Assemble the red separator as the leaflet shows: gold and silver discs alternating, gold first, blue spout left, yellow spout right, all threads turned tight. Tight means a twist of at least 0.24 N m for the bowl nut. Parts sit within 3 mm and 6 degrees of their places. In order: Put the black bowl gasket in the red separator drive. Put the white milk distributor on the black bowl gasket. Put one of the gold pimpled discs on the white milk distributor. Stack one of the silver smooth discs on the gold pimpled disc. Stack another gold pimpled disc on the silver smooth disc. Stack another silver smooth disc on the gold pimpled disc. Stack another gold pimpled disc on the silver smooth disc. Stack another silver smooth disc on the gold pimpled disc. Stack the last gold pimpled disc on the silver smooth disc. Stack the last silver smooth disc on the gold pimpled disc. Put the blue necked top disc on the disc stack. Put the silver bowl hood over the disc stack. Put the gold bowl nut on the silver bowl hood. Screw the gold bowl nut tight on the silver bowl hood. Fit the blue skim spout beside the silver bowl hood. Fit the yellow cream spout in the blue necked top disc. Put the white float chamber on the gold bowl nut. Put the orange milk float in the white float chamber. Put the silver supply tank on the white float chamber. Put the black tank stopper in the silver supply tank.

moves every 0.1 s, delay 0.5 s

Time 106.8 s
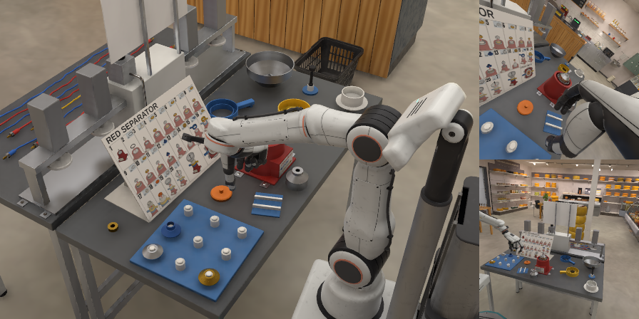C541 R501790561500600502538498593065t521523677i534609678m509610678r486557594l470555585e571684477

R484521452498495500500
R484522452498495501500
R485523453498495501500
R485524454497496500500
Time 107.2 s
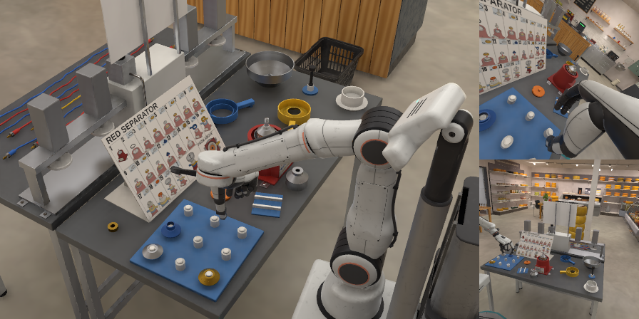C541 R494798540500600502532498595065t521523677i534609678m509610678r486557594l470555585e572684476

R487524460497496500500
R490522469498497501500
R495516481498498501500
R498507492
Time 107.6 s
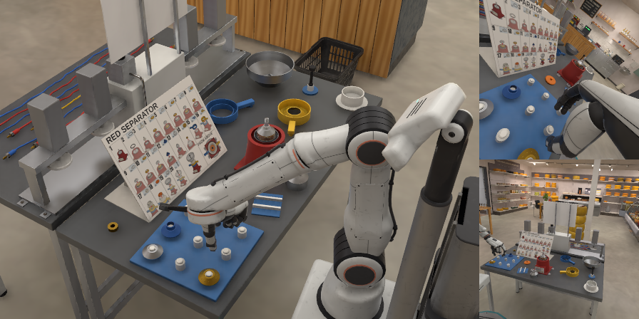C541 R487807519500600502525498597065t521523677i534609678m509610678r486557594l470555585e568684476

hold
hold
hold
hold
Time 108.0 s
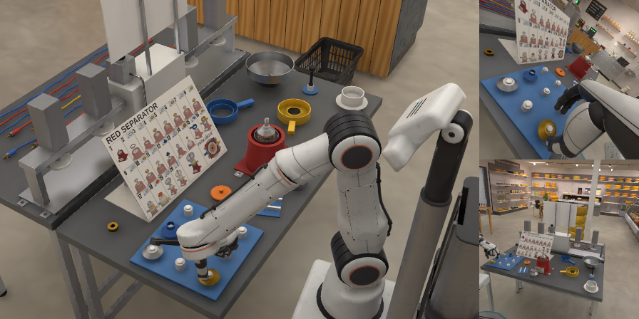C541 R482816503500600502521498598065t521523677i534609678m509610678r486557594l470555585e558686474

hold
hold
hold
R501500501
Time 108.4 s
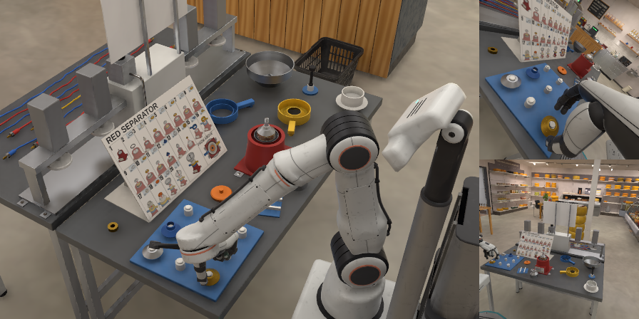C541 R481817502500600500520500598065t521523677i534609678m509610678r486557594l470555585e557686474

R501500502
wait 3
R500512501
R500524501
R501524501
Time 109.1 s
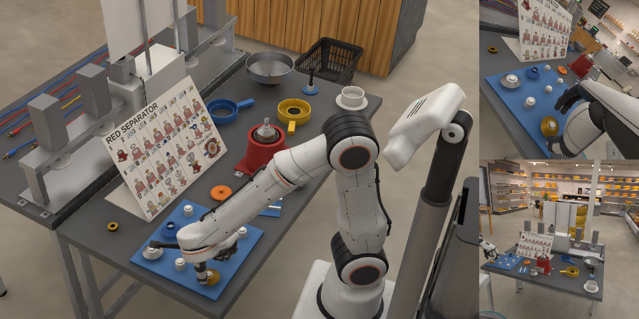C541 R482818502500600500520500598065t521523677i534609678m509610678r486557594l470555585e557686474

R501515501
R501507500
hold
hold
hold
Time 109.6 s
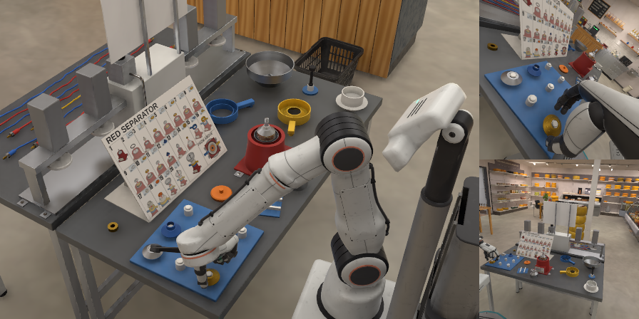C541 R481823503500600500520500598065t521523677i534609678m509610678r486557594l470555585e552687474

Rt501506500i499495500m500494500
hold
Ri500495500m500494500
Rt500505500i500495500m500494500
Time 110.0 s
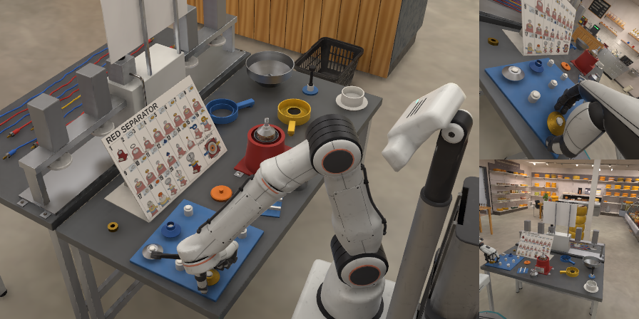C541 R481827503500600500520500598065t521523677i534609678m509610678r486557594l470555585e549688473

Rt500499500i500495500m500499500
Ri500495500
Rt500505499i500499500m500497499r500500499l500500499
Rt500510499m500496499r500500496l501501497
Rl501501496
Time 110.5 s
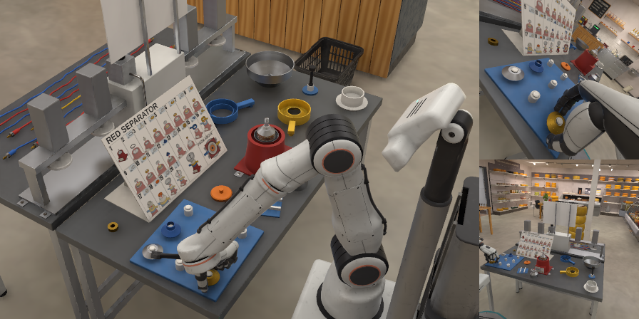C541 R481827503500600500520500598056t522528677i533604678m509605678r486557594l470555585e549688473

Ri500497499m500495499r500500496l501501496
Rr500500496l501501496
Rr500500496
Rr500501496l500501497
